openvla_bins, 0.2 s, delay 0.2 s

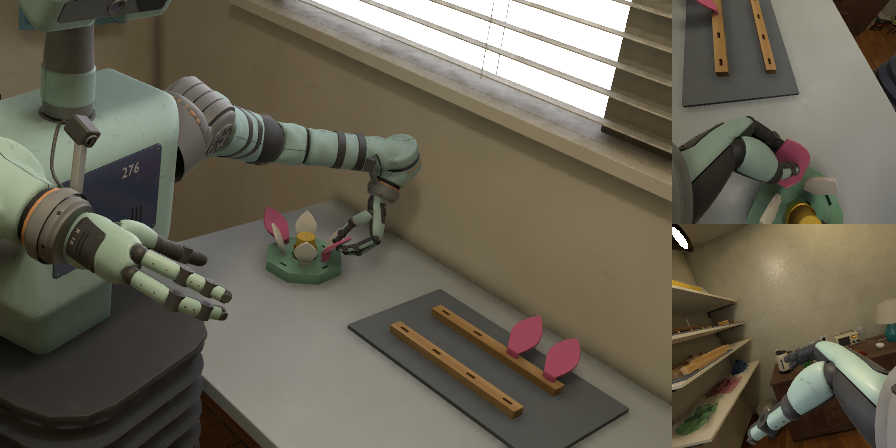R -107 45 776, 86 32 39, 30 30 -91, 81, tips 13 -10 103, 18 89 104, 3 90 105. L 8 38 1794, -88 46 12, -44 -88 17, 2, tips 13 -31 105, 18 -47 105, 3 -46 106. Base. Camera 937, 9 -89 -46

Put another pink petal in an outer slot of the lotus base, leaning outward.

128 128 128 128 128 128 255 128 128 128 128 128 128 128 128 128 128 129 129 128 128 127 0 128 128 128 128 128 128 128 128 128 128 128 128
